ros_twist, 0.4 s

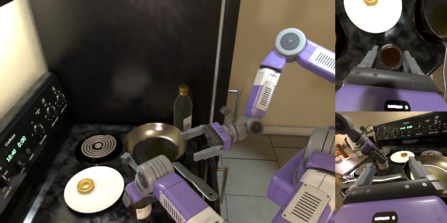R 389 275 168, 34 94 -8, 94 -34 0, 94. L 394 488 92, 49 -5 -87, -9 -100 0, 68. Camera -84 773 786, 62 -53 -58, -65 -76 -1

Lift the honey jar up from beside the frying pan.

right_twist: {linear: {x: 0.000, y: 0.000, z: 0.000}, angular: {x: 0.00, y: 0.00, z: 0.00}}
right_gripper: {position: 0.094}
left_twist: {linear: {x: 0.002, y: -0.034, z: 0.224}, angular: {x: 0.00, y: -0.01, z: -0.18}}
left_gripper: {position: 0.058}
